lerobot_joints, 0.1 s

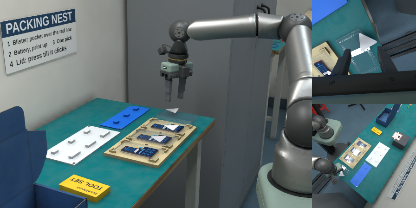R joints -80 -62 -92 100 -60 80 40, 393 -372 67, 6 5 -100, -66 -74 -8, 50. Torso joints 387. Camera 319 985 527, 9 -94 -34, -99 -10 1
{"j1.pos": -80.4, "j2.pos": -62.2, "j3.pos": -92.1, "j4.pos": 100.0, "j5.pos": -59.8, "j6.pos": 80.2, "j7.pos": 39.7, "grip.pos": 45, "t1.pos": 386.7}

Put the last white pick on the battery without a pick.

{"j1.pos": -80.6, "j2.pos": -62.3, "j3.pos": -92.8, "j4.pos": 98.6, "j5.pos": -59.9, "j6.pos": 80.7, "j7.pos": 38.9, "grip.pos": 45, "t1.pos": 386.8}
